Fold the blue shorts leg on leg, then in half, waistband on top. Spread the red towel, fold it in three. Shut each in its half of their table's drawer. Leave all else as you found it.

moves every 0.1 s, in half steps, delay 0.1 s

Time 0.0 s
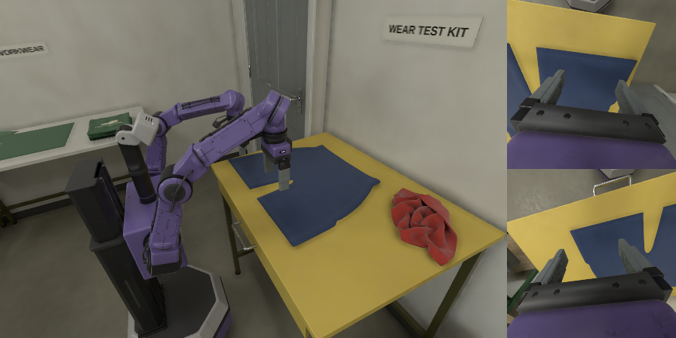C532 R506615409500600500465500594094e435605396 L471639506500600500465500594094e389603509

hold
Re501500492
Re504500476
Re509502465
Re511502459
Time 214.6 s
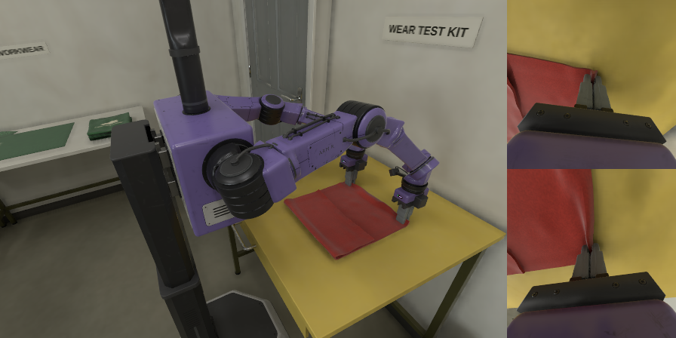C532 R610667411497600499592503540007e551563382 L584667466497600498591504540007e507587481

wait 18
L500506500
R499508498
R499506498 L500502500
R499502498 L500500500
R496498498 L500496500
R493494498 L499492498
R489482496 L496480495
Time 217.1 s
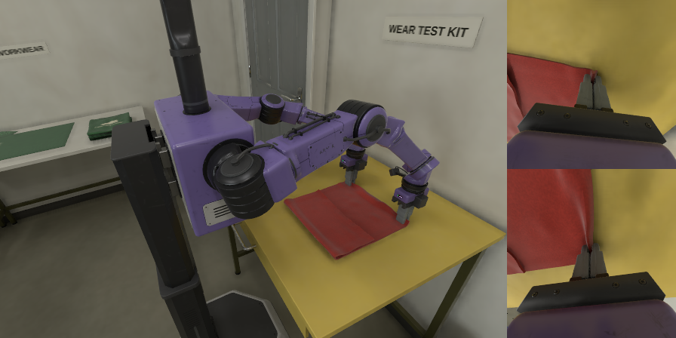C532 R610667410497600499592503540007e550563382 L584667466497600498591504540007e507586481

R485470494502500499500 L494468495502502499500
R480460490 L489460493
R479458489502500499500 L486458495503502498500
R479458489502500496500 L482460494502500496500
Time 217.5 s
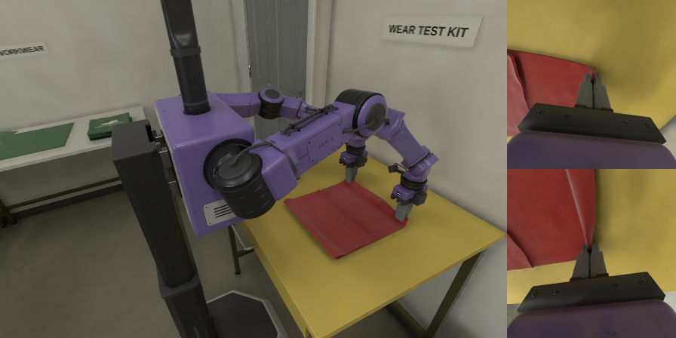C532 R607662409498600499592502540007e549557382 L583662466497600499592503540007e506583484

R477462490502500496500 L481462492504500495500
R476462488502500493500 L479462489502500493500
R474464490 L476462488
R473464488504500495500 L473464488502500496500e483472534
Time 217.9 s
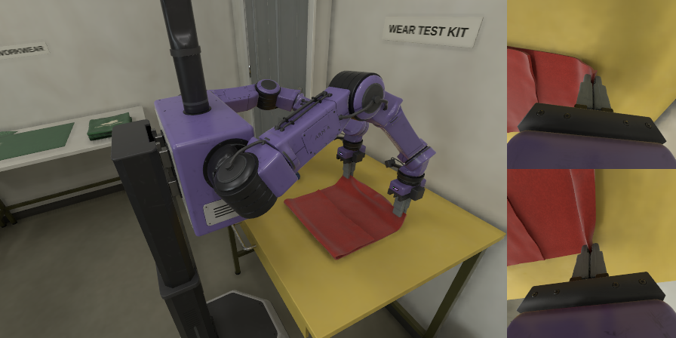C532 R604655407501600501592499540007e546547381 L579655464501600501592499540006e504576490

R474466490502500496500 L471466489502500496500e483474531
R477472490502500496500 L475472491502500496500
R481480492500500497500 L481480492
R489486496 L488488494
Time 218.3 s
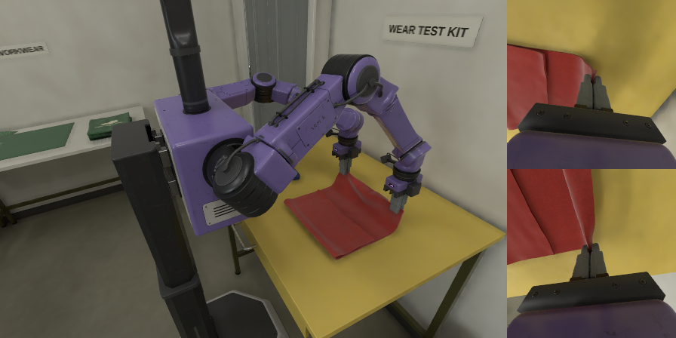C532 R599650406504600502592496540007e542538380 L575649462504600502592496540006e501570496

L495494496500500500500
hold
hold
hold
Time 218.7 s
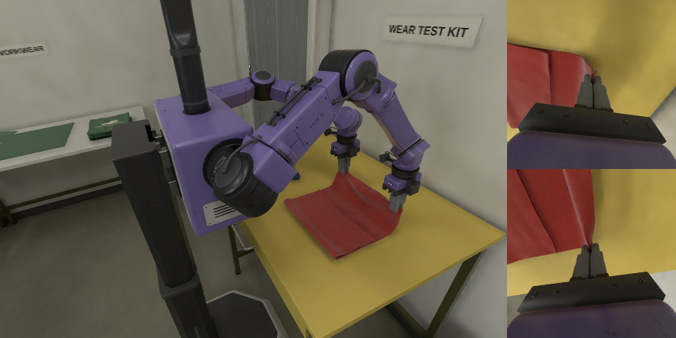C532 R599648405504600502592495540007e540536380 L574648462504600502592496540006e500569497

B499500500
B491500500
B477500500
B461500500
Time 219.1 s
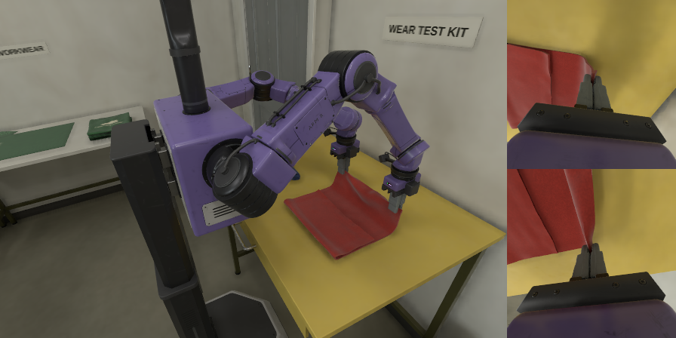C532 R598649405504600502592496540007e539536379 L573649462504600502592496540006e499569497

B449500500
B443500500
B443500500
B450500500
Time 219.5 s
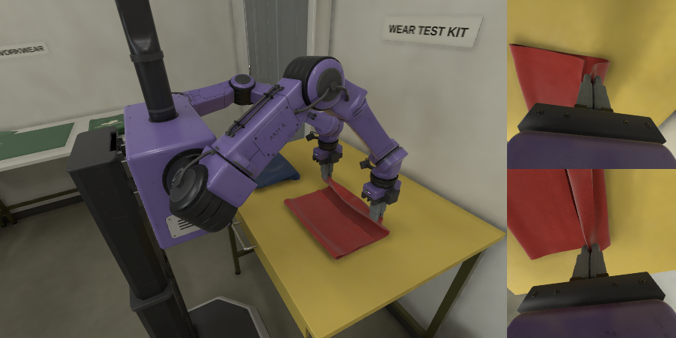C532 R577648396504600502592495540007e522536371 L552648452504600502592495540006e482569489

R507506502 B462500500
B478500500
hold
hold
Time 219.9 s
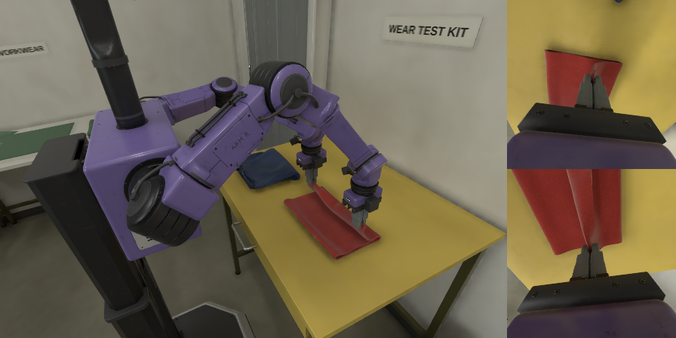C532 R564648390504600502592495540007e507536365 L540648447504600502592495540006e467569482

L504504502
hold
hold
hold
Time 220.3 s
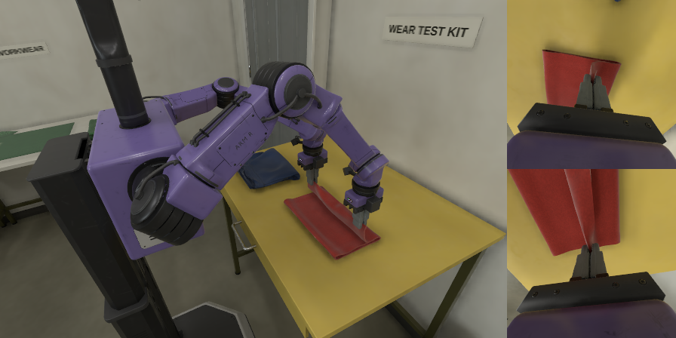C532 R565649391504600502592496540007e507536365 L541648447504600502592496540006e467569482

hold
hold
R496502498500500497500 L496502498500500497500
R488500494502500493500 L486502495502500493500
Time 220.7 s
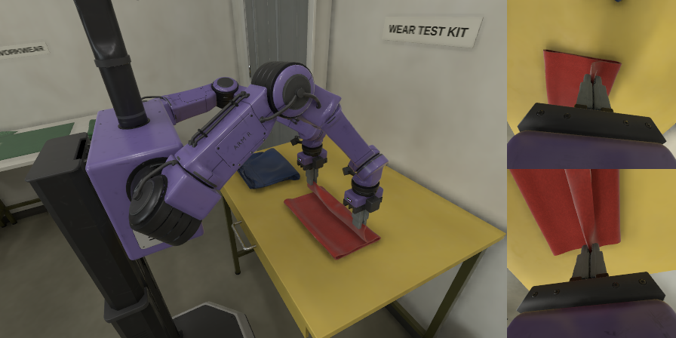C532 R565649391504600502592496540007e507536365 L541648447504600502592496540006e467569482

R477502490504500489500 L475502491504500489500
R470502488506500488500 L469504489506500488500
R466506486506500485500 L466506486506500485500
R466508486508500484500 L466508486506500485500
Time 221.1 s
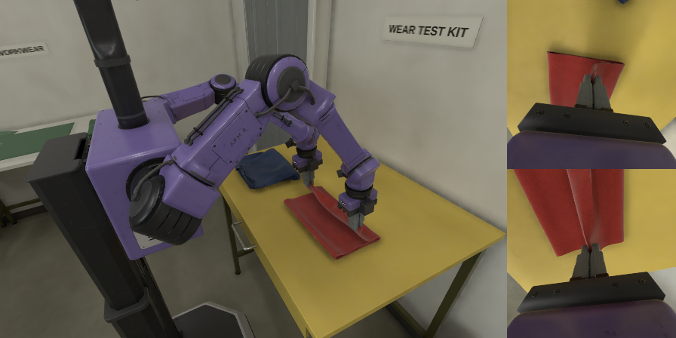C532 R561649389510599504591489540007e505533365 L537649446510599505591489540006e465567485

R466510486506500482500 L468510485506500482500
R467510487508500481500 L468512485506500482500e487488515
R469512486506500482500 L466514486506500482500e487492515
R469514486508500484500 L467516487508500484500
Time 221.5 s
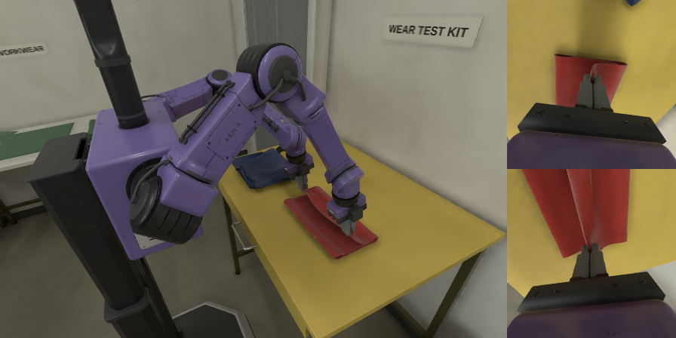C532 R556651387520598509589478539006e501528364 L531651443520598509590478539006e462563488

R472518486508500484500 L470518488508500484500
R470520488508500484500 L472522486508500484500
R473524488508500484500 L473524485508500484500
R474526490506500485500 L476526488506500485500
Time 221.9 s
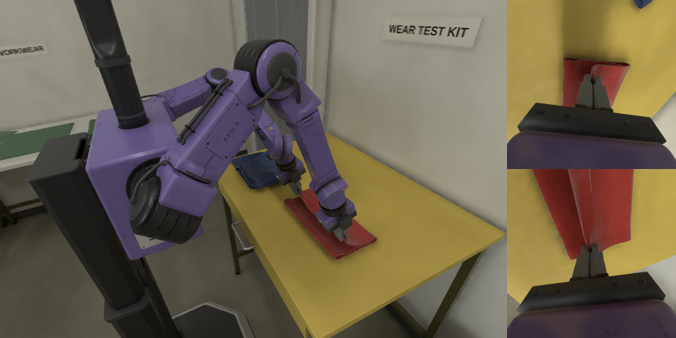C532 R551654385530595513587468538006e501527362 L526654441530595513587468538006e461562489

R480524490505500486500 L481522492506500488500
R485520494504500489500 L485518494503500490500
R492512496 L490512497502500493500
hold
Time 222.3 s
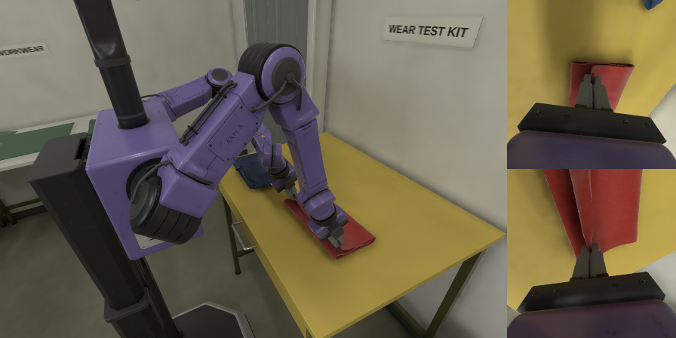C532 R548658383537592516584460537006e502528362 L523658439536592516584460537006e462562489

hold
hold
R494502499502500499500 L496504498502500499500
R492506499502500496512 L493506498503500498512
R490506497 L492506496
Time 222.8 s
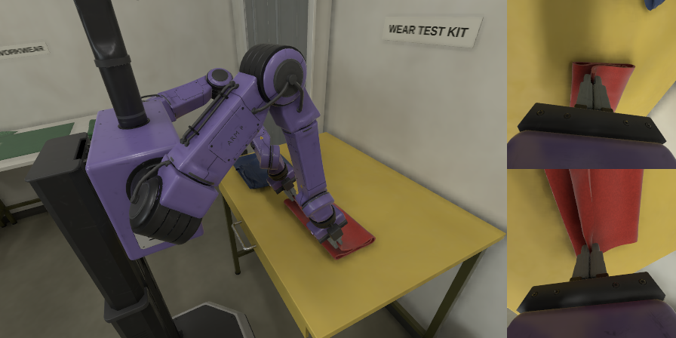C532 R547658383537591516584459536006e503529361 L522658439538591516584459537006e462562489

hold
hold
hold
hold
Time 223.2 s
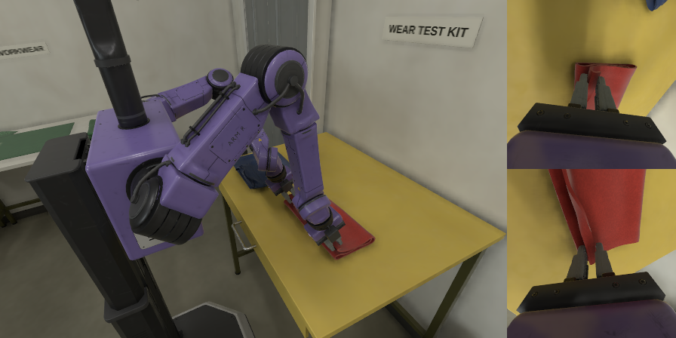C532 R546659383539591517583458536018e503529361 L521659439538591517583458536018e462563488

hold
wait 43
R499500498500500500516 L500500500500500500516
R496498498500500503500 L496498498498500501500
R492494496498500504518 L492494496498500504503
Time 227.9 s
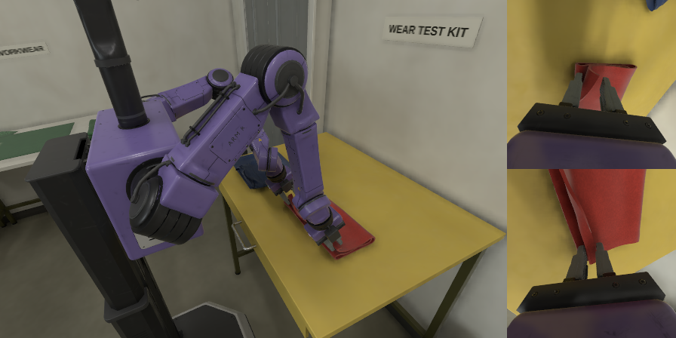C532 R546659382539591517583458536034e503529361 L522659439538591517583458536034e462563488

R484492492496500508500 L484492492496500508500e495498506
R476490488494500512500 L476490488494500512500e493496508
R466488486494500518500 L466490486492500516500e492494509
R461484482490500520500 L459486484492500519500e492490506
